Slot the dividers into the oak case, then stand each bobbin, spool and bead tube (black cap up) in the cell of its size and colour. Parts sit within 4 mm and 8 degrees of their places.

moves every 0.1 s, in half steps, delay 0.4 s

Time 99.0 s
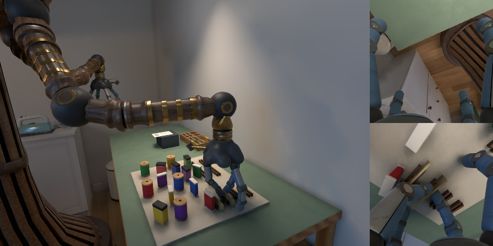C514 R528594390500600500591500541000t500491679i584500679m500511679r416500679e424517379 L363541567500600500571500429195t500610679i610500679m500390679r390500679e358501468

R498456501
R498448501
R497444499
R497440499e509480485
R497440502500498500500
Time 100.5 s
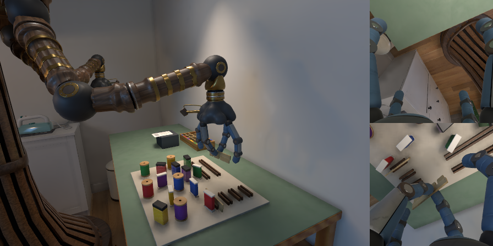C514 R525567414500600499576500565000t500493678i584500679m500512679r416500679e429513379 L363541567500600500571500429195t500610679i610500679m500390679r390500679e358501468

R485498605500464500500e534494538
R486498604500466500500e536492541
R486496604503466501500e535490544
R485496605503466501500e536488546
R486498604502466499500
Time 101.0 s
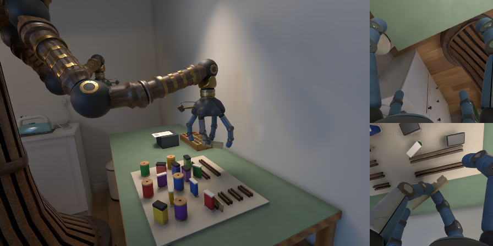C514 R522567441500600500553500585000t500493678i584500679m500512679r416500679e435513386 L363541567500600500571500429195t500610679i610500679m500390679r390500679e358501468

R486498604502464499500
R485496605500464500500
R485496605500466500500
R486498604502466499500
R486498604502466499500e535476565
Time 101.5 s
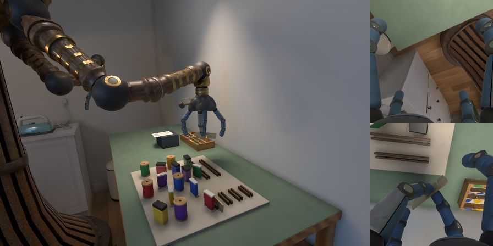C514 R519567470500600500522500598000t500493678i584500679m500512679r416500679e444510398 L363541567500600500571500429195t500610679i610500679m500390679r390500679e358501468

R486498604502466499500e534472568
R486498604502466499500
R485508602502466499500
R486522597502468499500
R490544569502476499500
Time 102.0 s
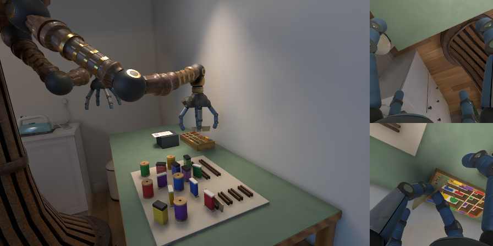C514 R515567499500600499488501599000t500493678i584500679m500512679r416500679e454505415 L363541567500600500571500429195t500610679i610500679m500390679r390500679e358501468

R493560533502488499500
R497558509
R497546499
R498524497
hold
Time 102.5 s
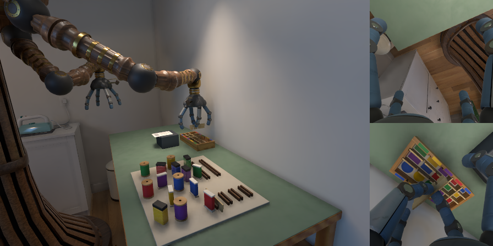C514 R512573525499600499459500591000t500493678i584500679m500512679r416500679e459501435 L362541567500600500571500429195t500610679i610500679m500390679r390500679e358501468

hold
hold
R499504498504500502500
R501512497508500505500
R500516496510502508500
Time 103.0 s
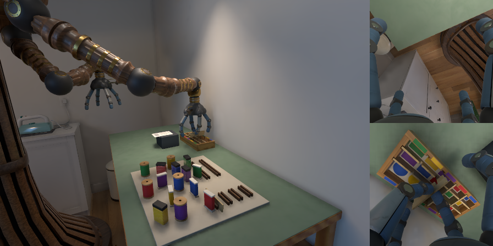C514 R512583526500600500458500591000t500493678i584500679m500512679r416500679e457504438 L363540567500600500571500429195t500610679i610500679m500390679r390500679e358501468

R500516496510502508500e499502498
R501516497508500505500
R499516498504500502500
R497516499
R498512501
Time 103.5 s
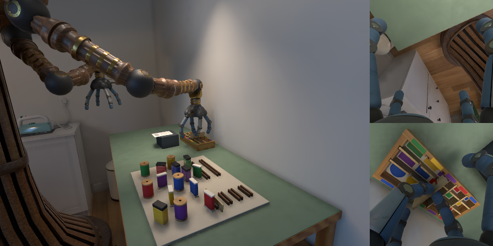C514 R513586526495600506459493591000t500493678i584500679m500512679r416500679e456506437 L363541567500600500571500429195t500610679i610500679m500390679r390500679e358501468

R498506501
R500502500502500499500
R497504499502500496500
R496508498505500492500
R494510499503500493500
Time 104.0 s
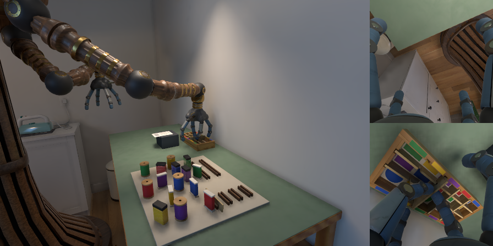C514 R513591526493599508459490591000t500493678i584500679m500512679r416500679e455506437 L362541567500600500571500429195t500610679i610500679m500390679r390500679e358501468

R494506502502500496500
R496502500
hold
hold
hold
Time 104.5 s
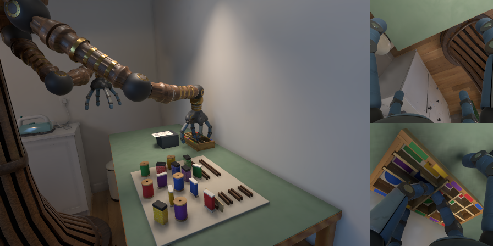C514 R513593526497599511459489591000t500493677i584500679m501512679r416500679e453509435 L363540567500600500571500429195t500610679i610500679m500390679r390500679e358501468

R489498498
R484498494
R481498493
R478498492
R478498492
R481498493
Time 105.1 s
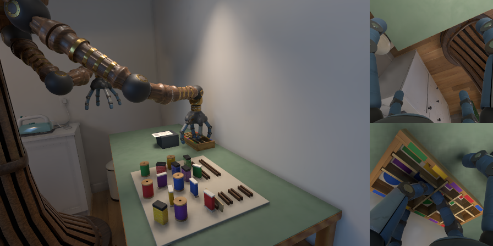C514 R512594525497599511459489590000t500493677i584500679m500512679r416500679e453510434 L363541567500600500571500429195t500610679i610500679m500390679r390500679e358501468

R487498494
hold
hold
hold
hold
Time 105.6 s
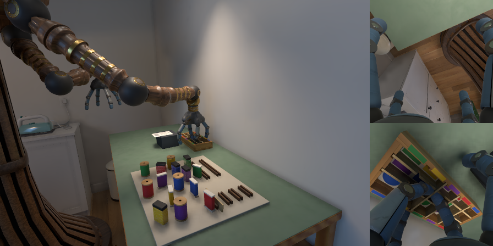C514 R508593524498599511459489590000t500493677i584500679m498512679r416500679e451512430 L362541567500600500571500429195t500610679i610500679m500390679r390500679e358501468

R497498499t500495501m500503500
hold
hold
Rt500495501m501503500
Rt500495501
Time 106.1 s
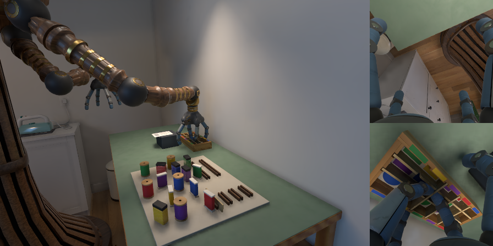C514 R508594523497599511459489590000t500494677i584500679m498512679r416500679e450512430 L362541567500600500571500429195t500610679i610500679m500390679r390500679e358501468

hold
Rt500497501m501501500
Rt500498501
Rt500498500
Rt500499500
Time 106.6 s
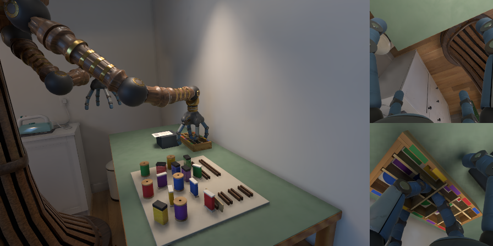C514 R508594523497599511459489590011t500485679i584500679m499516679r416500679e450513430 L362541567500600500571500429195t500610679i610500679m500390679r390500679e358501468

hold
hold
R497482499
R497464499
R497450499e516482495
R498444501
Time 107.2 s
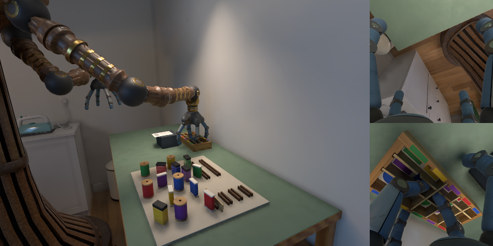C514 R508594523497599511459489590014t500483679i584500679m500517679r416500679e450512430 L363541567500600500571500429195t500610679i610500679m500390679r390500679e358501468

R498440501
R497440499
R498438489498502501500
R498438475498508501500
R500452445499518503500e499494458
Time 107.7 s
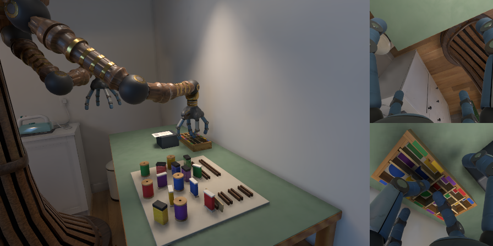C514 R508584523498599511459489591014t500483679i584500679m500517679r416500679e453510428 L362541567500600500571500429195t500610679i610500679m500390679r390500679e358501468

R504468414500528504500e484506439
R505484397499534506500e474516434
R503494394499536506500e467520438
R504498395498534504500e465520442
R504500395496534505500e465518446
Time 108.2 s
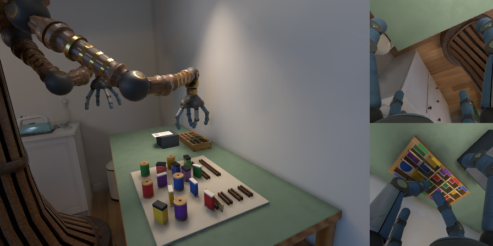C514 R508569517498599511466489593014t500483679i584500679m500517679r416500679e454507421 L362541567500600500571500429195t500610679i610500679m500390679r390500679e358501468

R504500395496536505500e465516449
R504498395499536506500e464514452
R506498394498534504500
R503500394496534505500
R504498395496534505500
